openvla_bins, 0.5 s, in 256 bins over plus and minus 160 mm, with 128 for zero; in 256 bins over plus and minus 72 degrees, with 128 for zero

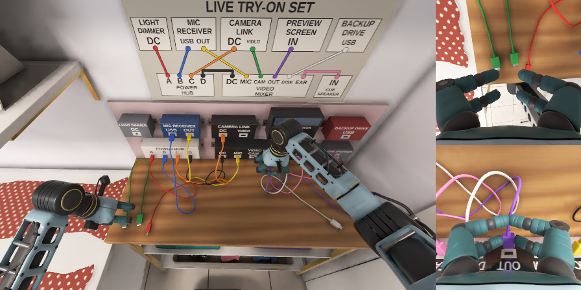R 196 100 714, 0 61 79, -100 -2 2, 0, tips 19 -5 108, 19 7 109, -19 15 108, -19 -15 108. L -301 225 585, 16 52 84, 99 -8 -14, 24, tips 19 21 110, 19 -20 109, -19 -20 109, -19 20 109. Base. Head 0 49. Camera 670, 0 -66 -75

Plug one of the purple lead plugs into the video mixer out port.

128 121 134 129 128 128 0 128 128 128 128 128 128 128 128 128 128 128 128 128 128 128 128 128 128 56 128 128 128 128 128 128 128 128 128 128 128 128 128 128 128 128 128
